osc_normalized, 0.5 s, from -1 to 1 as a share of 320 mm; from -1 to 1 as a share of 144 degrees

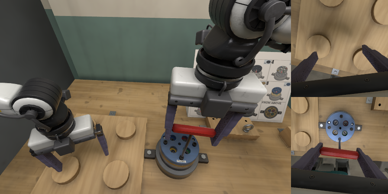R 327 -97 218, 0 0 -100, -12 -99 0, 95. L 326 203 71, 0 0 -100, 38 -92 0, 128. Base. Camera 153 3 502, 73 3 -68, 3 -100 0

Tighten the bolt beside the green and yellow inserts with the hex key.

[0.001, 0.000, -0.030, -0.001, -0.001, -0.215, -0.33, 0.000, 0.000, 0.000, 0.000, 0.000, 0.000, -1.00, 0.000, 0.000, 0.000]
